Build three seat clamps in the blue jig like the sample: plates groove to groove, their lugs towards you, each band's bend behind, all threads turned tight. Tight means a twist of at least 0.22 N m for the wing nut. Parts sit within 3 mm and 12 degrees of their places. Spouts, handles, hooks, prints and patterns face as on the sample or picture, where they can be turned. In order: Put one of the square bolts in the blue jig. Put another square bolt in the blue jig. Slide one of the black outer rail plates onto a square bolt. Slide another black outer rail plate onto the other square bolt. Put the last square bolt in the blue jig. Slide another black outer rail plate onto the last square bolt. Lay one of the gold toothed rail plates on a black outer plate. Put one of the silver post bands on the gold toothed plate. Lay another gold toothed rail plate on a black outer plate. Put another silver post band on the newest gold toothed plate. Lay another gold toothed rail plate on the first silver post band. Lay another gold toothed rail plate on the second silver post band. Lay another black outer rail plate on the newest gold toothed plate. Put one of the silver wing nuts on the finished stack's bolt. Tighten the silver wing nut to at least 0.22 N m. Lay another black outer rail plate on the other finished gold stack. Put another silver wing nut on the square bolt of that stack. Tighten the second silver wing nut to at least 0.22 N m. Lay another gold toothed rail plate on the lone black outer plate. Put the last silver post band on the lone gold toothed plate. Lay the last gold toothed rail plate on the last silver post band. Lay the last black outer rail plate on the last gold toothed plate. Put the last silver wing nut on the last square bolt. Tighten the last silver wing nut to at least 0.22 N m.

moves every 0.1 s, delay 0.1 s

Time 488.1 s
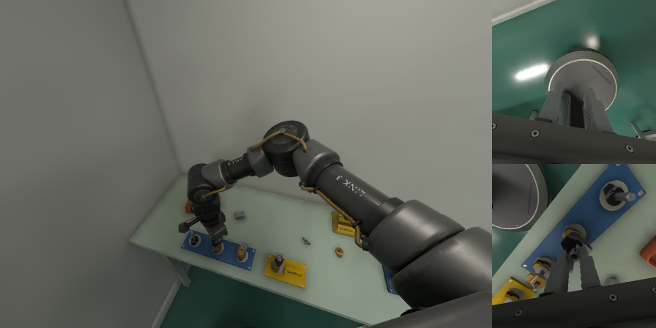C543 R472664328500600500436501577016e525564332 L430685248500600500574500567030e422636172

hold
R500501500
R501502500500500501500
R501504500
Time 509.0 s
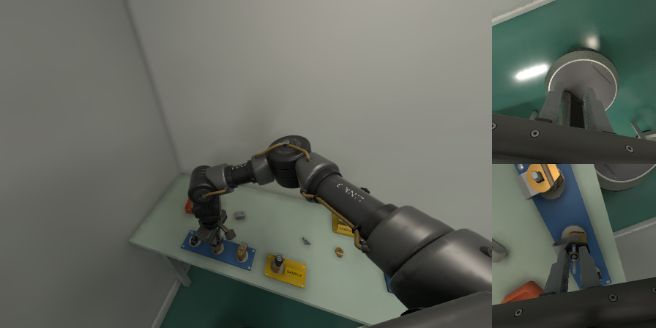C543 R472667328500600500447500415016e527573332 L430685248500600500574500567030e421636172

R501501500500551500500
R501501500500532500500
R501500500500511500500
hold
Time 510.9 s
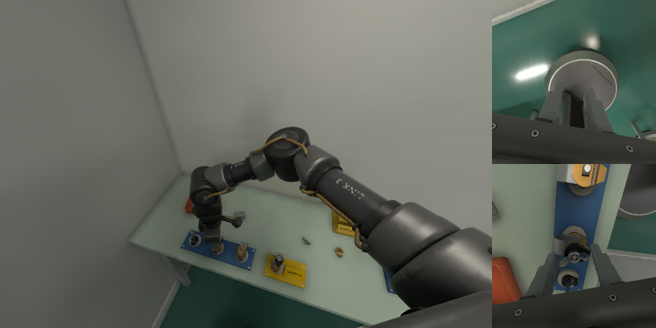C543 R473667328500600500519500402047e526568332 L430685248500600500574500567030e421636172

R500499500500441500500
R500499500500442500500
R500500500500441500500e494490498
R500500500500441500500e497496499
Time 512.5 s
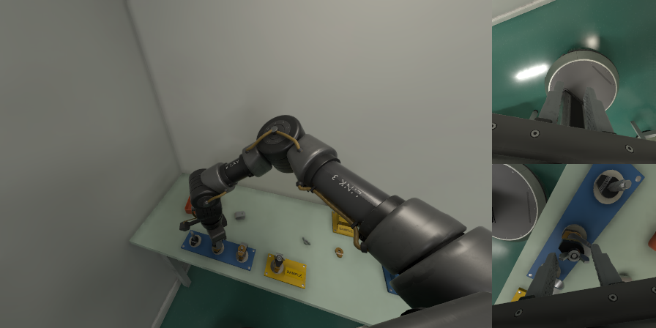C543 R473667328500600500441500581047e522561331 L430686248500600500574500567030e422636172

R500500500500467500460
R500499500500488500460
R500500500500498500467
R501500500
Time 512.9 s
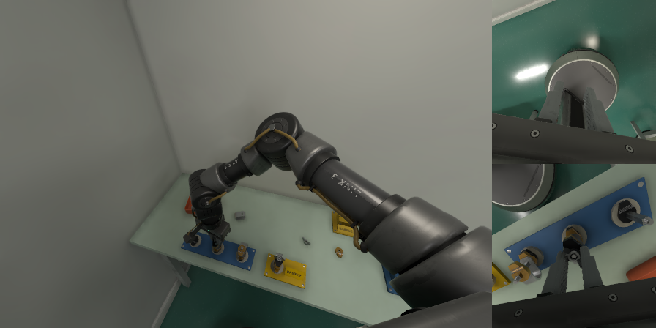C543 R473667328500600500413500550016e521559331 L430686248500600500574500567030e422636172

hold
R500500500500504500500
R500501500499525500500
R500501500499547500500
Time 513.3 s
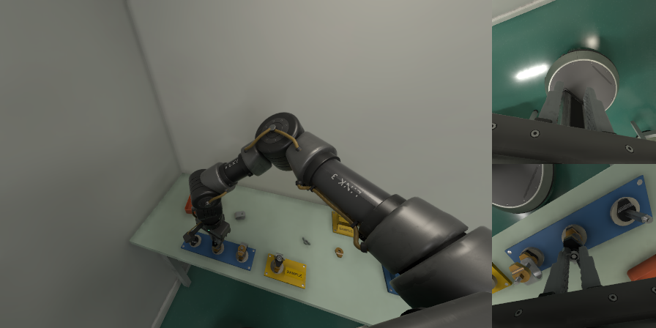C543 R473667328500600500417500556016e521559331 L430686248500600500574500567030e422636172

R501501500500556500500
R501501500500558500500
R501501500500558500500
R501501500500559500500
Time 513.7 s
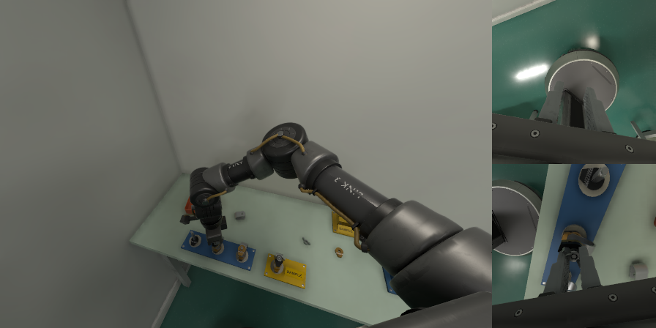C543 R473667328500600500486500599016e524566332 L430686248500600500574500567030e422636172

R501501500500559500500
R501501500500559500500
R501501500500557499500e503508499
R500501500500558499500
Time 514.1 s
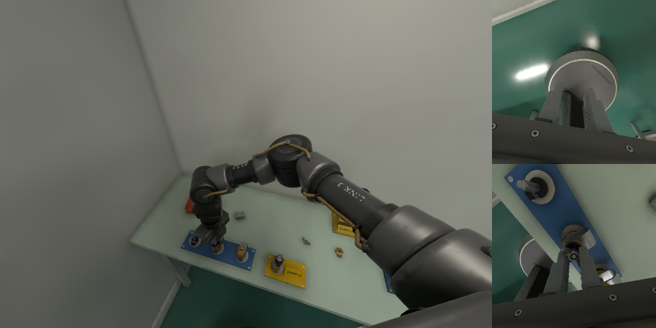C543 R473667328499600500568501573016e528573332 L430686248500600500574500567030e422636172

R501501500500558499500e498503499
R501501500500559500500e499499500
R501501500500558499500e499500499
R501501500500558499500e496499499
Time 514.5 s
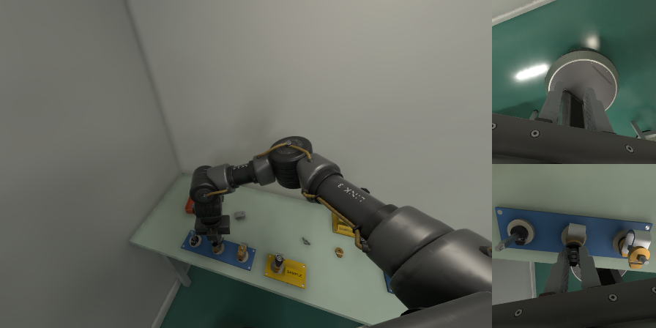C543 R473667328499600500600501494016e529574332 L430686248500600500574500567030e422636172

R501501500500558499500e499499500
R501501500500557499500e500499500
R501501500500557499500e499500499
R501501500500557499500e500501499
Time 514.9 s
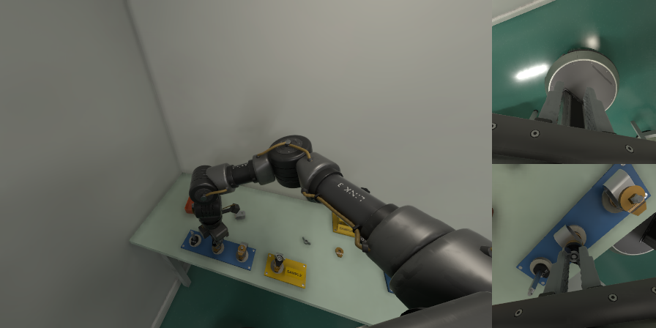C543 R473667328500600500559500419016e528574332 L430685248500600500574500567030e422636172

R501501500500559500500e500500500
R501501500500558500500e499500500
R501501500500558499500e499500499
R501501500500556499500e501503499
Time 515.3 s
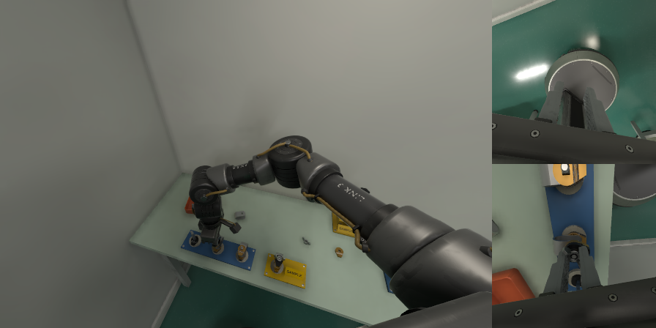C543 R473667328499600500475500403016e528574332 L430685248500600500574500567030e422636172

R501501500500547500500e500501500
R501501500500533500500
R501501500500518500500
hold
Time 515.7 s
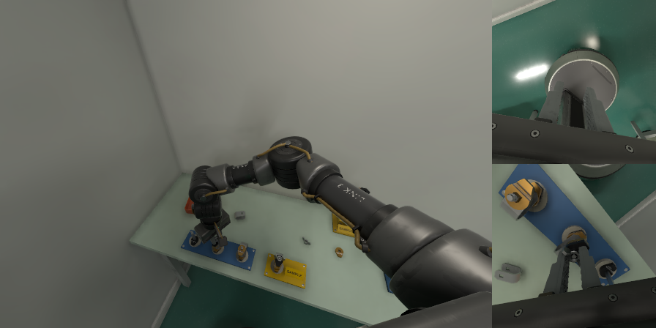C543 R473667328500600500425500433016e528574332 L430685248500600500574500567030e422636172

hold
R500501500500501500530
hold
hold
hold
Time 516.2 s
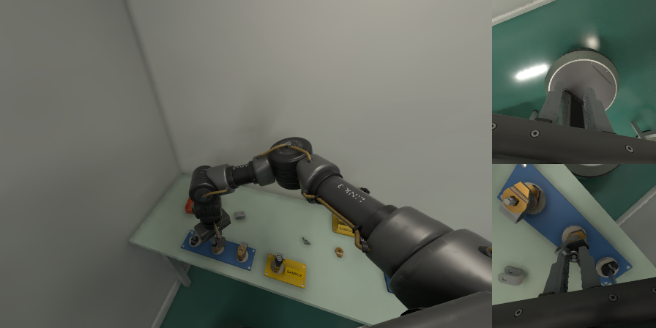C543 R473667328500600500424500435018e528575332 L430685248500600500574500567030e422636172

R500500500500501500500
hold
R500497500500500500505
R502486500500498500500e501488503
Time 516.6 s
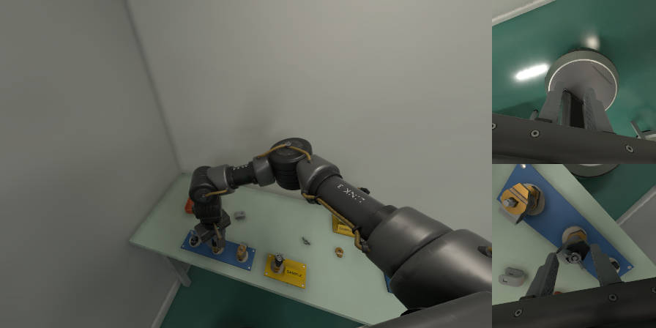C543 R473667328500600500423500436046e528575332 L430685248500600500574500567030e422636172

R508476500500496500500e505475507
R526479499500491500500e523470513
R546489498500485500500e541479516
R559497498499481500500
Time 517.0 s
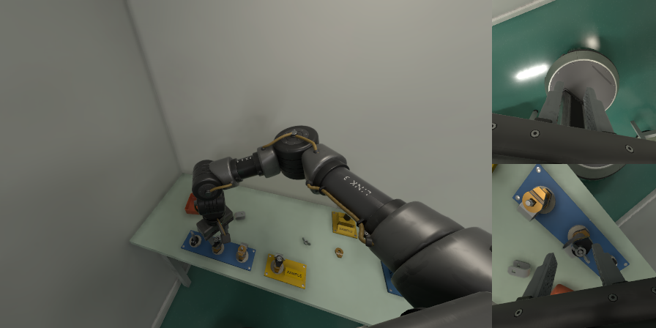C543 R478660328500600501428500431051e533567335 L430686248500600500574500567030e422636172

R565502499499479500500
R567504498500478500500
R566504497500478499500
R566504497499479499500e560497498
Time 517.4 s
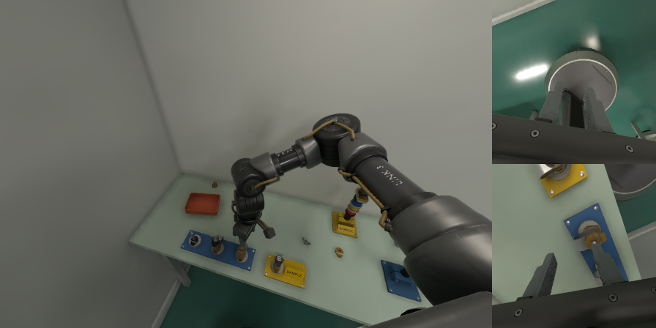C543 R505660327499600501453500412051e558564340 L430685248500600500574500567030e422636171

R565504498499479500500e565498493
R566505498500479500500e566502487
R568505497500478499500e567500482
R567504497500478499500e566496477
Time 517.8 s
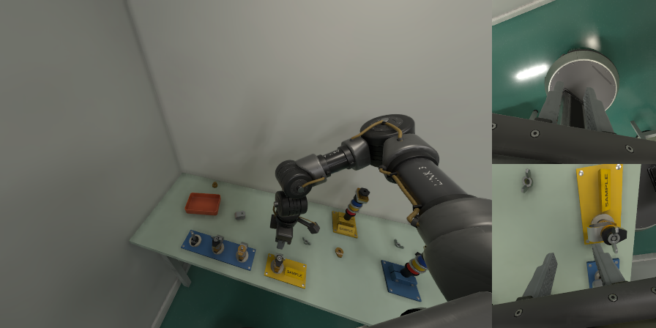C543 R535662326500600500484500401051e587563337 L430685248500600500574500567030e422636172

R565504498500478500500e565496470
R566504498500478500500e563495464
R567504499500478500500
R567504501500478500500
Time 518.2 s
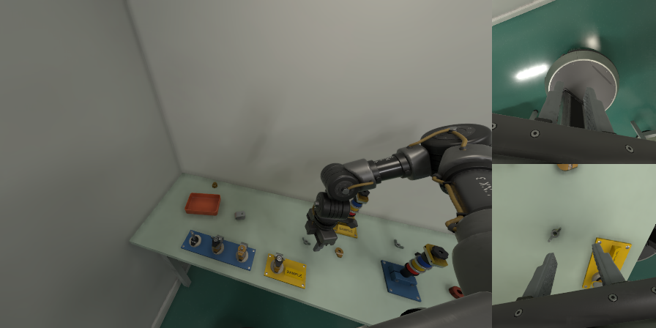C543 R564664325500600500517500401051e616562325 L430686248500600500574500567030e422636172

R567504504500478499500
R566504507500478499500
R565504508500478500500
R565504509500478500500
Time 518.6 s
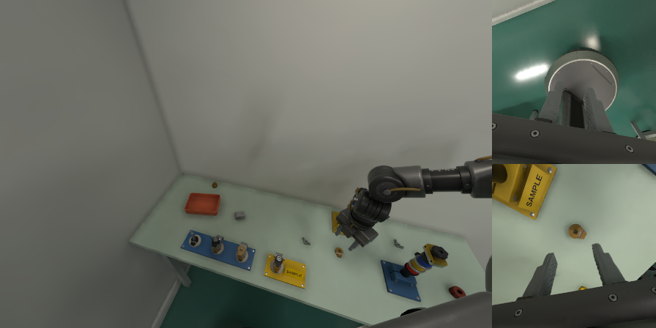C543 R593666327500600500548500412051e637560305 L430686248500600500574500567030e422636172

R566504510501478500500
R566504509501478500500
R565504506500478499500
R564503498500478499500
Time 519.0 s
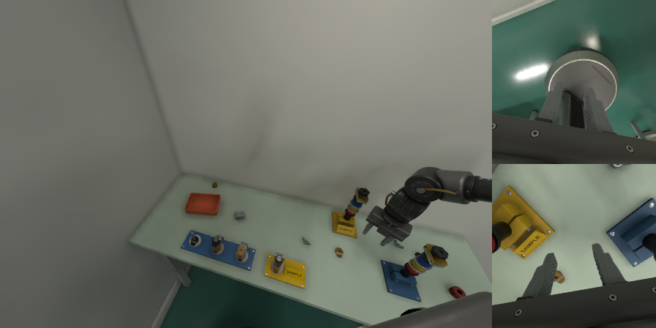C543 R626668331499600500577500436051e648560288 L430686248500600500574500567030e422636172

R563503487500477499500
R558504473501477500500
R552504462501478500500
R549504454500478499500
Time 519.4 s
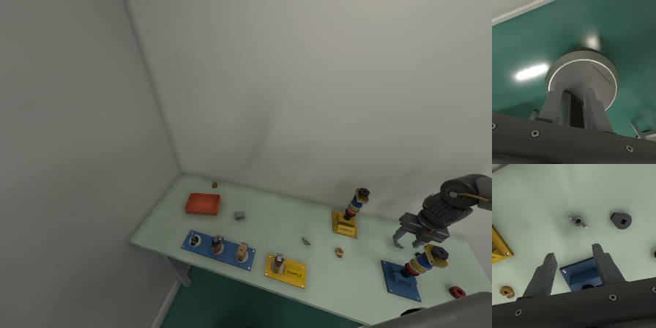C543 R650669325499600500592500461051e652560278 L430686248500600500574500567030e422636171

R546503452500478499500
R544503452500478500500
R544503452500478500500
R544505453500479500500
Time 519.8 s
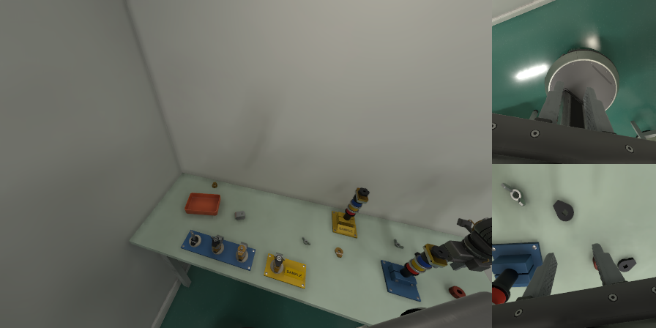C543 R671671305500600500600500493051e656558263 L430686248500600500574500567030e422636172

R541508456500480500500
R531513467500484499500
R518516481500489499500e499503513
R508512491500494500500e498502513
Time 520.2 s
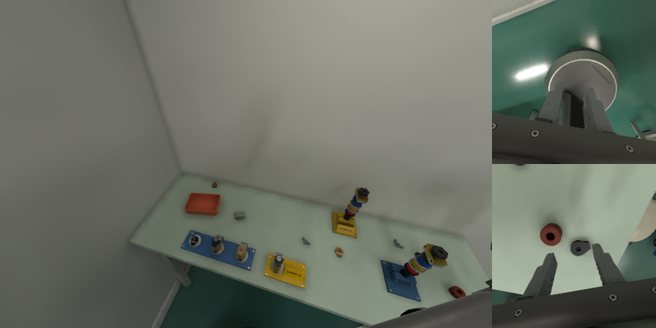C542 R688675287500600500598500522051e657557258 L430686248500600500574500567030e422636172

Re499501506
hold
hold
hold
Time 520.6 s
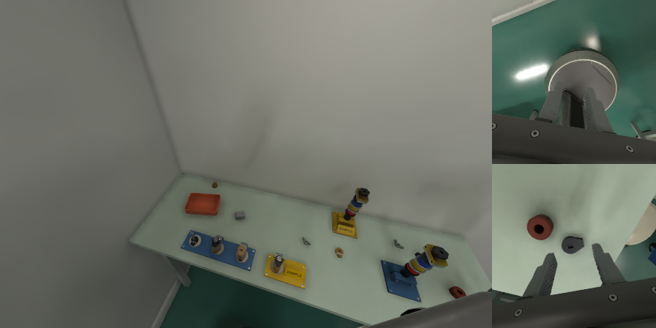C543 R690678284500600500596500527051e657558261 L430686248500600500574500567030e422636171

hold
R499500501
hold
R499500500
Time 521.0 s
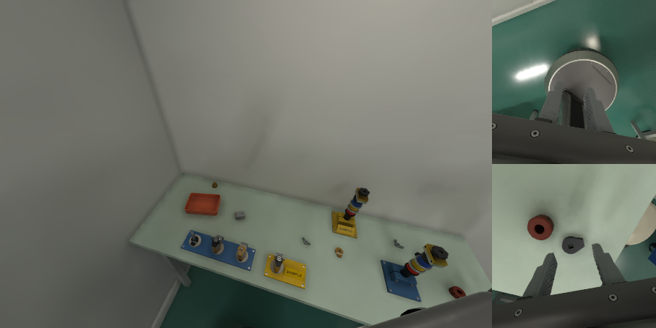C543 R690678284500600500596500527051e657558261 L430686248500600500574500567030e422636172

hold
hold
hold
R500511500
R500522500
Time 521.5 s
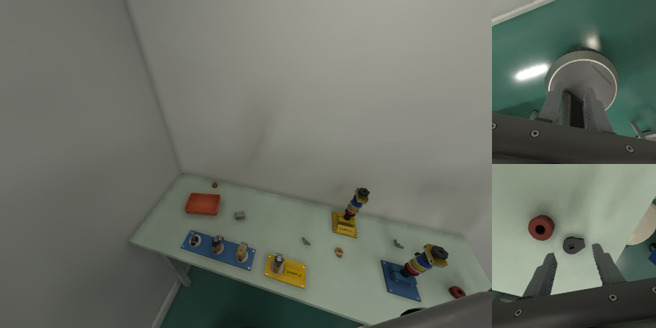C543 R690678284500600500596500527051e657558261 L430686248500600500574500567030e422636172

R500521500
R500515500500500500460
R499508499500500500460
R499503499500500500460
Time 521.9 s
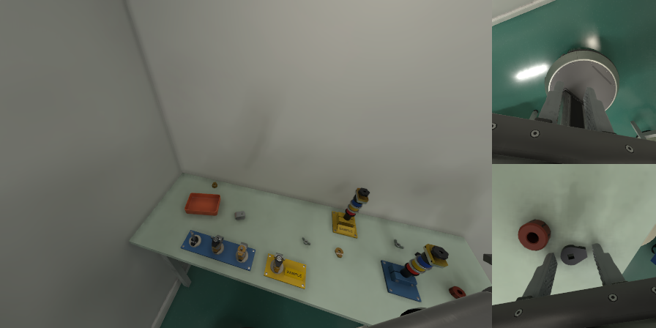C543 R690686284500600500596501527051e654564269 L430686248500600500574500567030e422636171

R500500500501500499461
R500500500
R500500500500500500500
hold
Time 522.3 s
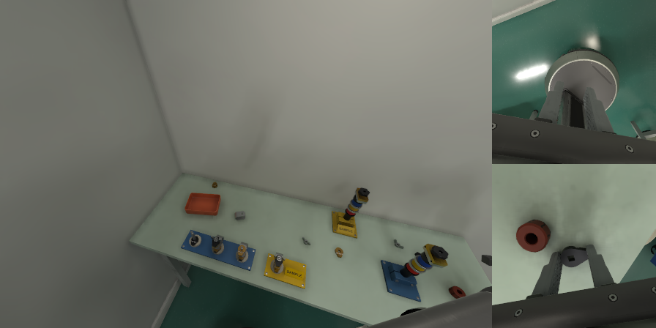C543 R690687284500600500596500527035e654564270 L430686248500600500574500567030e422636172

hold
hold
R498486502500503500500
R494472506500506500500
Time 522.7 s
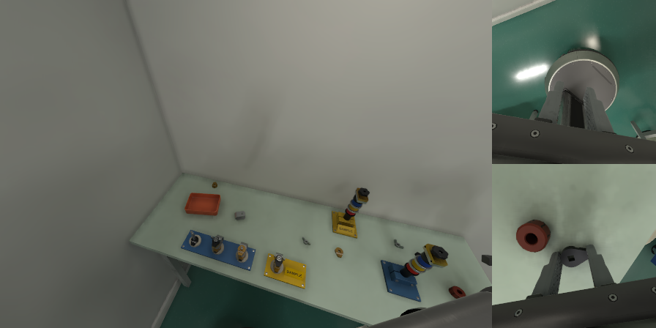C543 R690687284500600500596500527035e654564270 L430686248500600500574500567030e422636172

R482469517500511500500e506479477 Le501500500
R470473530500515500500
R462482541499516500500
R457491548500517501500
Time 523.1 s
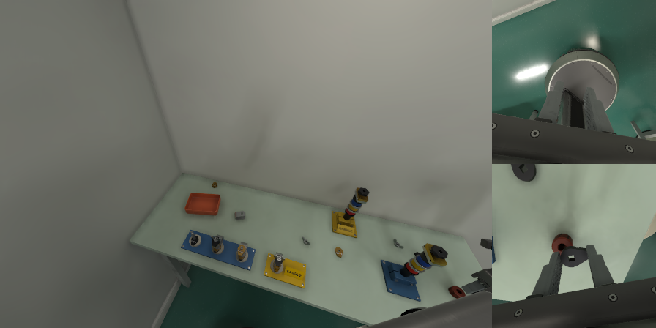C542 R681674294501600501600499508035e657556262 L430686248500600500574500567030e422636172

R455496548500518501500
R456497547500518500500
R455496547500518500500
R453495546500518500500
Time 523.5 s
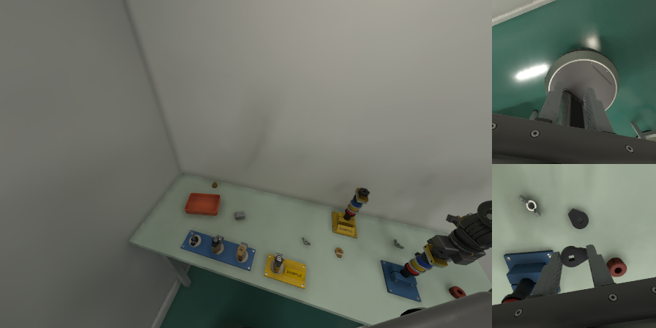C543 R661672315500600500598500481035e655559269 L430686248500600500574500567030e422636172

R450495540500518500500
R446495532500518500500
R441495520500518501500
R437495509500518501500e490503522
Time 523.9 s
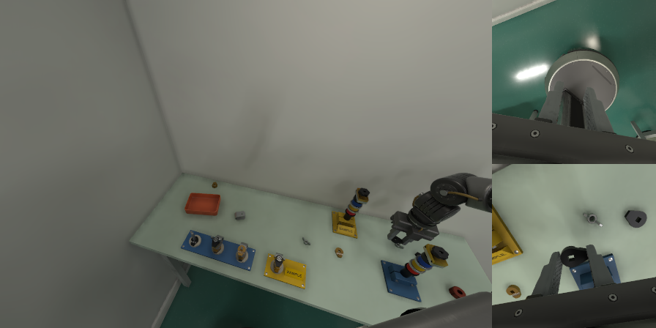C543 R638670331500600500589500455035e650563282 L430686248500600500574500567030e422636171

R436495500500518500500e489504522
R436494496500518500500e488506522
R436495494499518501500e484506527
R436495494499518501500
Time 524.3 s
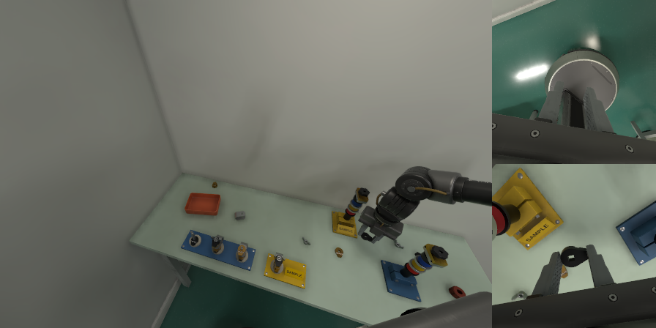C543 R610667331500600501574500433035e646565292 L430686248500600500574500567030e422636172

R436495494500518500500
R436495493500518500500e468509539
R435495493499519501500e461508542
R436495494499519500500e456510542
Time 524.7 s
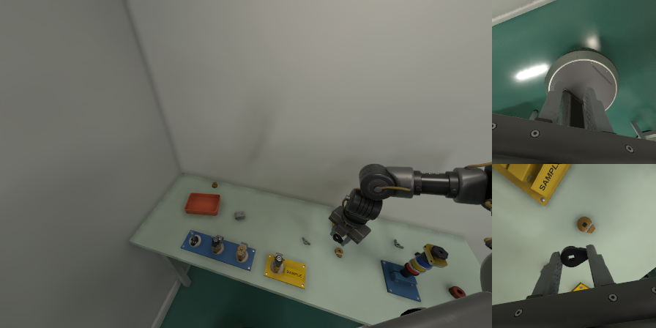C543 R581665328500600500554500416035e634569307 L430686248500600500574500567030e422636172

R435495494500519500500e448504544
R435495494500518500500e440497544
R435495494500518500500e435492541
R435494494500519500500e431491535
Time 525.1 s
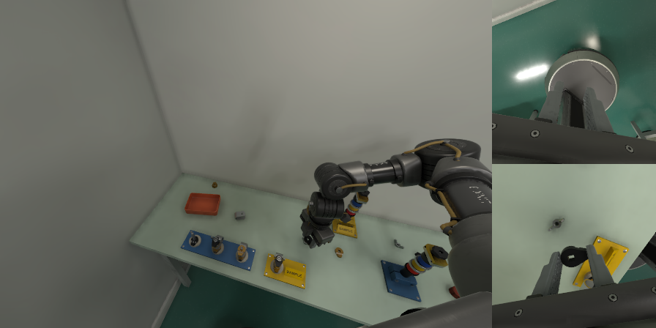C543 R553663325500600500528500404035e612570326 L430686248500600500574500567030e422636172

R437494494500519501500e432489527
R436495493500518501500e428488521
R436495493499518500500e429493514
R436495494500518500500
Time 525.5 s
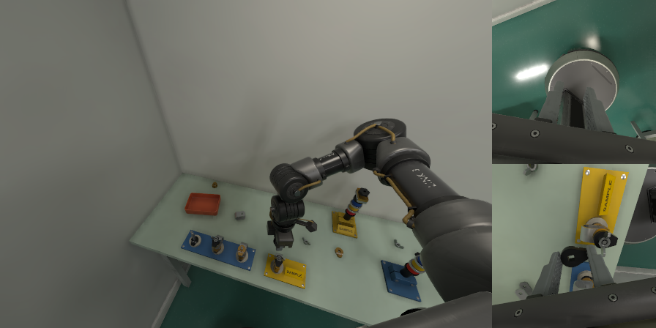C543 R524661322500600500501500400035e580566339 L430686248500600500574500567030e422636172

R440498494500517500500e436497501
R446502495500516501500e444493498
R462509497500512501500
R480514498500507501500
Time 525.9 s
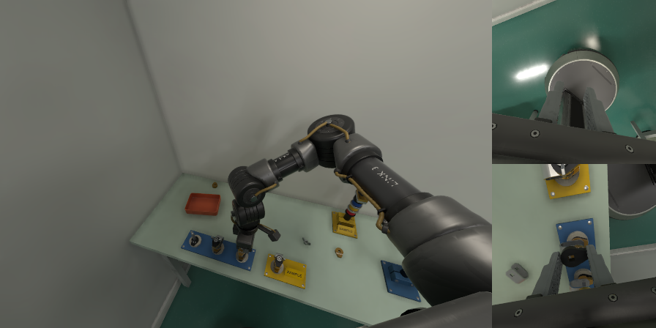C543 R500661320500600500476500403035e552564340 L430686248500600500574500567030e422636172

R493510499
hold
R501500500500500500500
hold
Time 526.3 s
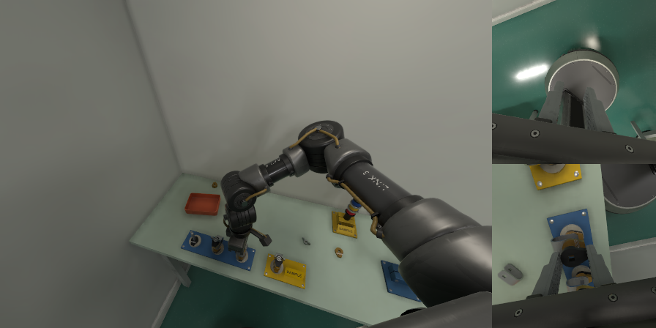C543 R496665319499600500472500404035e546568338 L430686248500600500574500567030e422636172

R500500500
R501501501
R501503501
R501505500
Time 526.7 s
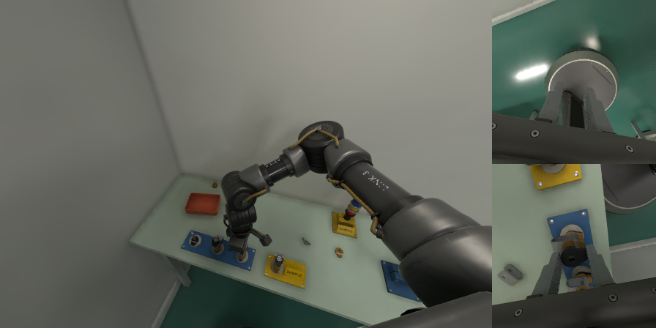C543 R496665320500600500472500404035e547568339 L430686248500600500574500567030e422636172

R500506500
R500507500
R500509500
R500508500
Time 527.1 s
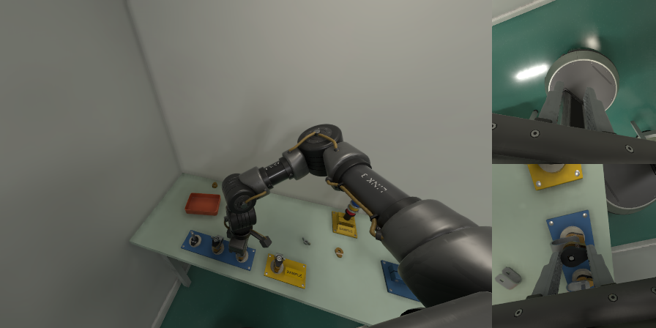C543 R497668320500600500472500404035e547570338 L430686248500600500574500567030e422636172

R500505500
hold
hold
hold
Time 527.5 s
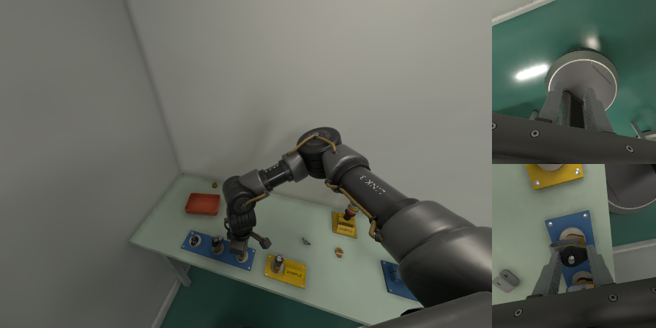C543 R496670320500600500472500404035e547572338 L430686248500600500574500567030e422636172

R500500500500500499514
hold
hold
hold
R500498499500500500489
